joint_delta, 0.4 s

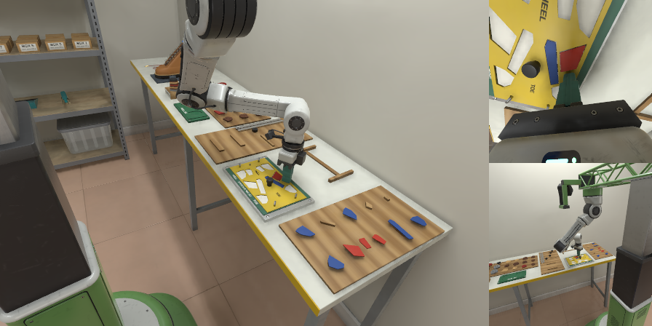R joints -84 49 120 119 -40 -89 20, 588 -2 881, 0 0 -100, 91 41 0, 0. Torso joints 597. Base. Camera 20 -512 1450, 50 66 -57, 82 -57 5

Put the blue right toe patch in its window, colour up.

R491508505503497506504501 B500500500
